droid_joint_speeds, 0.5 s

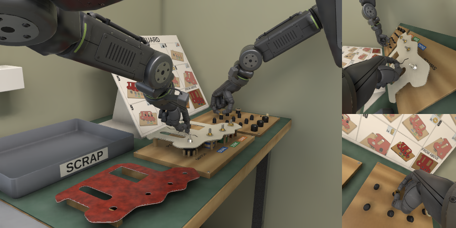R joints 85 40 -121 73 85 -28 38, 605 -235 9, -17 12 -98, 98 12 -16, 3, tips 15 27 90, 15 49 92, 5 37 53, -9 36 47, -18 35 43. L joints 73 43 -103 107 55 -32 9, 474 59 35, 14 0 -99, -38 92 -5, 0, tips 27 -66 80, 24 -92 103, 5 -33 54, -8 -32 50, -19 -32 46. Torso joints 793. Base. Camera -68 461 273, 78 -57 -26, -59 -81 1

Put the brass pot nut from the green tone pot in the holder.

[0.00, 0.00, 0.00, 0.00, 0.00, 0.00, 0.00, 0.90, -0.001, -0.017, 0.006, -0.002, 0.014, 0.003, 0.000, 0.000, 0.000, 0.000, 0.000, 0.000, 0.000, 0.000, 0.000, 0.00, 0.00, 0.00, 0.00, 0.00, 0.00, 0.00, 1.00, 0.000, 0.000, 0.000, 0.000, -0.004, -0.001, 0.000, 0.000, 0.000, 0.000, 0.000, 0.000, 0.000, 0.000, 0.000, 0.000, 0.000, 0.000, 0.000]
